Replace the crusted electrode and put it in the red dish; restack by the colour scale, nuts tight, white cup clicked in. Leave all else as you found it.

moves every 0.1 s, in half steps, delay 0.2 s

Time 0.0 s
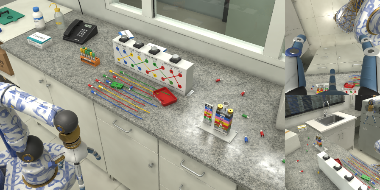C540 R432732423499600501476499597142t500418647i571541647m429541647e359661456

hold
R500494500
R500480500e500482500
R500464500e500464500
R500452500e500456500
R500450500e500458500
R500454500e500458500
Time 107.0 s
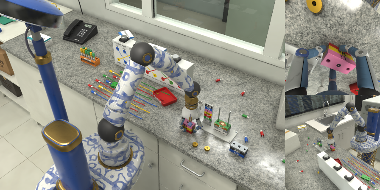C540 R546782520500600500423500564041t500472646i525515646m476514646e493660504

R500478500t500494500i504503500m494504500
R500460500t500488501i510506500m489506500
R501440499501502499500t500484501i514507500m485508500
R504414498508508494500t500481501i516508500m484509500
R511396497515518489500t500486500i513507500m487508500
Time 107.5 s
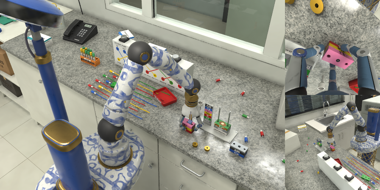C540 R546775520500600500423500564059t500462646i532519646m468519647e488656501

R527388495521524486500
R548392495525526485500m496502500
R568404494528528485500
R585416494529528486500t500499500
R597434494529528486500
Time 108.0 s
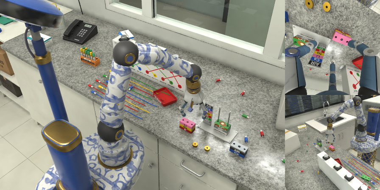C540 R554748520514598516437496577092t500446647i547527646m453527647e477649487

R606450494531526487500
R602472493529522489500
R590496493525520490500
R564518496521516492500
R537536498517512494500e530514509
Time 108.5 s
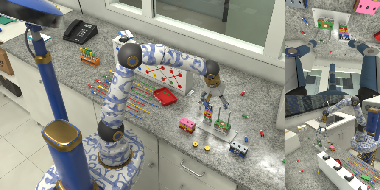C540 R580734519529589536455480587093t500445647i547527646m453527647e487652488

R517560499
R506580500
R500596500
R497604500
R499590499
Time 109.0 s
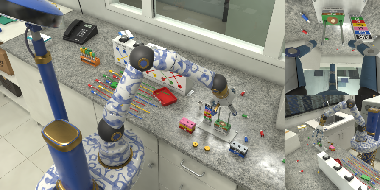C540 R588748519535584542460473588093t500445647i547527646m453527647e496657490

R499568499
R499544499
R500528500
R500514500
hold
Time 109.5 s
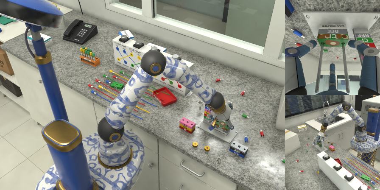C540 R588767518535584541460473588093t500445647i547527646m453527647e505662489

hold
hold
Rt500506500i495497500m505497500
Rt500511500i490494500m509495500
Rt500511500i489494500m510494500
Rt500499500i499499500m501500500
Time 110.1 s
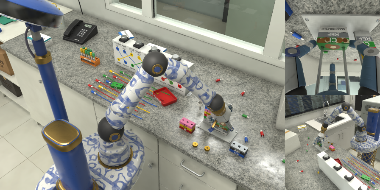C540 R588769518535584541460473588088t500448647i545526646m455526647e505662489

Rt500502499i496496499m502499499
Rt500506499i491493499m506497499
Rt500509499i489493498m509495498
Ri489493499
R501496501t500512499i486490498m507496499
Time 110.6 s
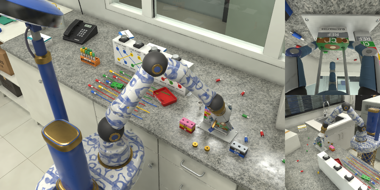C540 R588769518535584541460473588076t500452646i542525646m464521646e505662489

R501492501
R500482503i487489498
R500474503
R500470503
R501474501
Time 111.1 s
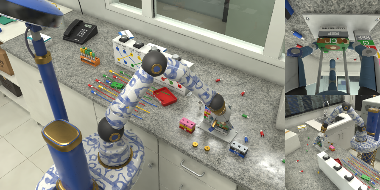C540 R588766518535584541460473588069t500454647i541526646m472516645e503661489

R501482501
hold
hold
hold
R500490503
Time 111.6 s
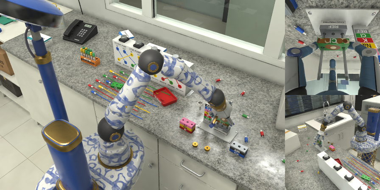C540 R588762518535584541460473588068t500454647i541526646m472516645e501660489

R500480503
R499464501
R500450503i488487498
R501440501
R501436501
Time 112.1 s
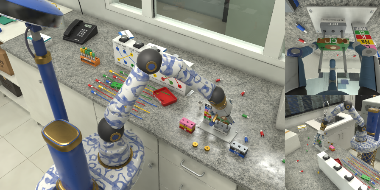C540 R588756518535584541460473588068t500454647i541526646m472516645e498658489

R501436501
R499440501
R496454504500502500500
R492466509501504501500
R479476516500506503500
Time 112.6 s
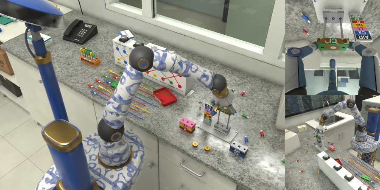C540 R588741519535584541460473588068t500454647i541526646m472516645e491654488

R466484528499508501500
R447494543497512503500
R430502555497516506500
R423510563497518506500
R418516566499520504500
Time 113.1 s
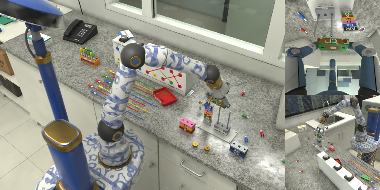C540 R578737526536585537469474591068t500454647i540526647m472516645e481650488

R415520569499520504500
R415522569497520506500
R417524567497520506500i489486498e465498520
R418526566497520506500e466502526
R417528567500520506500e469504531
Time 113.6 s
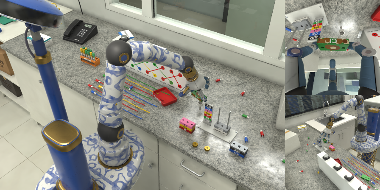C540 R557742543539588528487475596068t500454647i540526647m472516645e469648490

R415528569499520504500e469506537
R417530567499520504500
R418532566499522504500
R418536566499522504500
R418536566499520501500
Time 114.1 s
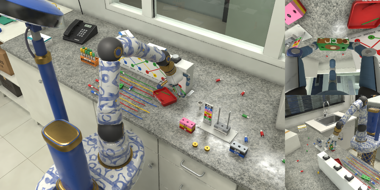C540 R535749560541589519505476597068t500454647i540526647m472516645e461650501

R422538561499520501500
R429538557499518501500i490485498
R441534546500516503500
R455530535501512501500
R473524521500508500500
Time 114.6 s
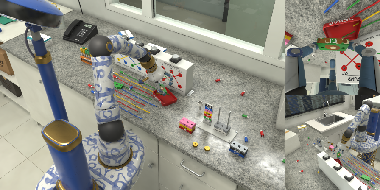C540 R514759576543590510523479595068t500454647i541525647m472516645e449658516

R485518511500504500500
hold
R500502500
hold
hold
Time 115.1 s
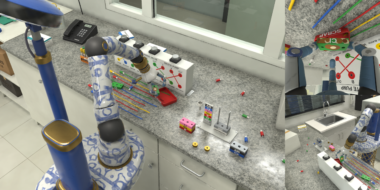C540 R509764580543590508529478593068t500454647i541525647m472516645e446661520

hold
R510504501
R521510503500502500500
R536520508
R549528509500502500500
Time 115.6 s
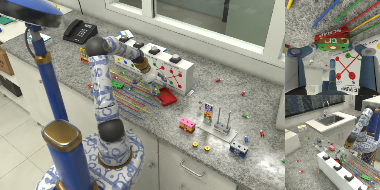C540 R511765581543590508529478593068t500454647i541525647m472516645e447661521

R553534510500502500500
R547538508
R527534506500502500500
R511528502
R501522501
